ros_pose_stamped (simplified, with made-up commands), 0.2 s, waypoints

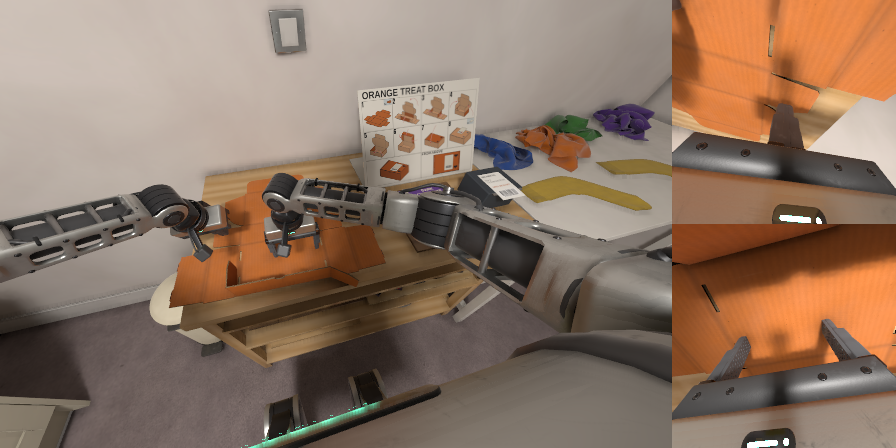R 468 -4 15, 6 0 -100, 1 100 0, 99. L 551 176 46, 42 -13 -90, 6 99 -12, 0. Base. Head -15 50. Camera 113 -20 517, 62 -17 -76, -26 -97 0
right_pose: {position: {x: 0.4681, y: -0.0041, z: 0.0152}, orientation: {x: 0.005, y: 0.999, z: 0.000, w: 0.032}}
right_gripper: {position: 0.0995}
left_pose: {position: {x: 0.5512, y: 0.1761, z: 0.0456}, orientation: {x: 0.018, y: 0.974, z: -0.064, w: 0.217}}
left_gripper: {position: 0.0000}
base: {forward: 0.0000, left: 0.0000, turn_left: 0.000}
head: {pan: -0.263, tilt: 0.872}

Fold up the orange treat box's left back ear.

right_pose: {position: {x: 0.4642, y: -0.0051, z: 0.0024}, orientation: {x: 0.003, y: 1.000, z: -0.002, w: 0.027}}
right_gripper: {position: 0.1000}
left_pose: {position: {x: 0.5524, y: 0.2182, z: 0.0427}, orientation: {x: 0.019, y: 0.975, z: -0.018, w: 0.220}}
base: {forward: 0.0000, left: -0.0002, turn_left: -0.001}
